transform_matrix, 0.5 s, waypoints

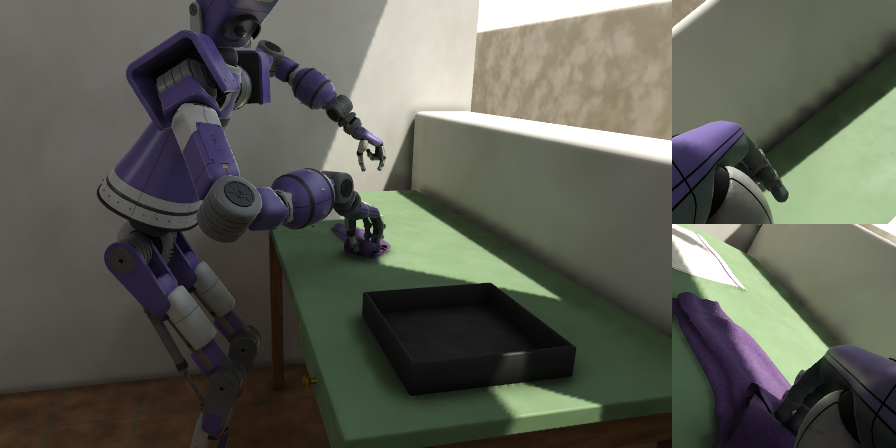R 429 -27 827, 10 17 -98, 54 82 20, 37, tips 15 22 124, 21 73 125, 4 75 125, -13 74 122. L 440 464 941, 3 1 -100, -98 -21 -3, 23, tips 15 -20 124, 15 -73 125, 6 -43 74, -10 -41 66. Base. Camera 461 -1277 1230, -8 96 -27, 100 8 1
right matrix: -0.834 0.542 0.104 0.429 0.551 0.817 0.166 -0.027 0.005 0.196 -0.981 0.827; gripper: 0.037; thumb: 0.015 0.022 0.124; index: 0.021 0.073 0.125; middle: 0.004 0.075 0.125; ring: -0.013 0.074 0.122
left matrix: 0.207 -0.978 0.030 0.440 -0.978 -0.206 0.009 0.464 -0.002 -0.031 -1.000 0.941; gripper: 0.023; thumb: 0.015 -0.020 0.124; index: 0.015 -0.073 0.125; middle: 0.006 -0.043 0.074; ring: -0.010 -0.041 0.066
base: 0.000 0.000 0.000

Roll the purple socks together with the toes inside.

right matrix: -0.834 0.548 0.064 0.429 0.552 0.827 0.106 -0.025 0.005 0.124 -0.992 0.827; gripper: 0.004; thumb: 0.017 0.045 0.118; index: 0.021 0.059 0.123; middle: 0.004 0.067 0.123; ring: -0.013 0.067 0.122
left matrix: 0.207 -0.978 0.030 0.440 -0.978 -0.206 0.008 0.464 -0.002 -0.031 -1.000 0.941; middle: 0.006 -0.044 0.074
